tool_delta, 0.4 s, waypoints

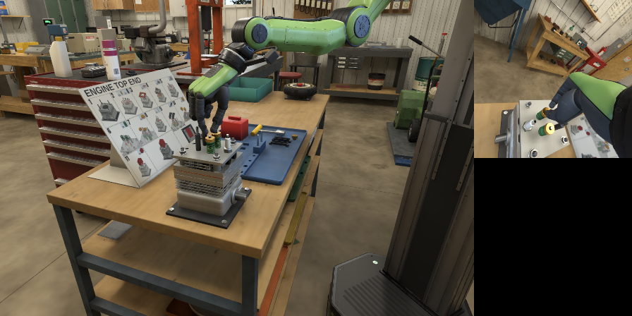R -62 212 624, -7 100 0, -83 -5 -55, 0, tips 15 36 124, 16 57 126, 6 43 74, -10 40 66. Base. Camera 1240, 0 42 91, 100 1 0

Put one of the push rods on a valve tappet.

R484488466499493494508t500494500i499506500m499500500r500500500 B500500500
